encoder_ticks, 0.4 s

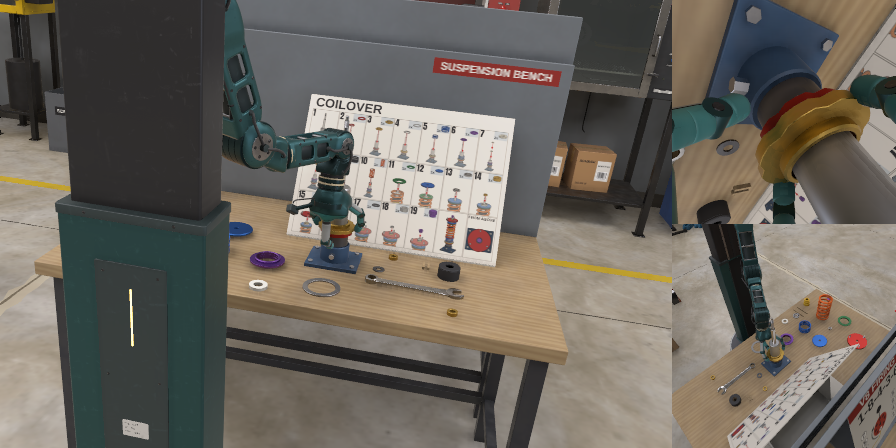R joints 31 14 75 -5 -98 -27, 456 -198 88, 50 -4 -87, 87 -6 50, 85, tips 0 -35 150, 51 29 152, -50 29 153. Torso joints 773. Base. Camera -967 -430 692, 92 15 -37, 19 -98 9
2398,2204,2900,1992,938,1744,85,0,-35,150,51,29,152,-50,29,153,773,0,0,2048

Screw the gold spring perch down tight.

2297,2203,2901,2097,937,2331,70,0,-35,150,34,19,151,-32,18,151,774,0,0,2048
